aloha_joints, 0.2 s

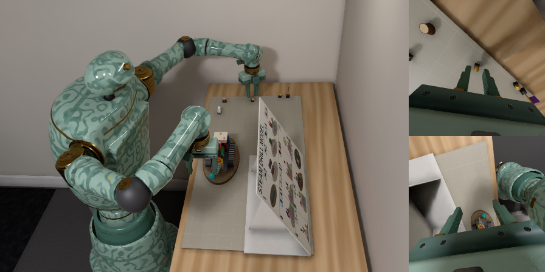R joints 119 30 -86 107 -114 120 -62, 454 -98 209, 0 0 -100, -98 -18 0, 70. L joints 97 81 -89 82 122 -104 -18, 464 569 51, -1 0 -100, 78 62 -1, 27. Torso joints 232. Base. Camera 835 -980 1152, -29 71 -64, 95 30 -10
[1.690, 1.408, -1.546, 1.424, 2.137, -1.816, -0.316, 0.25, 2.078, 0.521, -1.499, 1.871, -1.986, 2.100, -1.087, 0.63, 0.232, 0.000, 0.000, 0.000]

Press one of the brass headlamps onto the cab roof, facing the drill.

[1.681, 1.405, -1.548, 1.423, 2.130, -1.801, -0.321, 0.25, 2.078, 0.521, -1.500, 1.871, -1.986, 2.100, -1.087, 0.63, 0.232, 0.000, 0.000, 0.000]
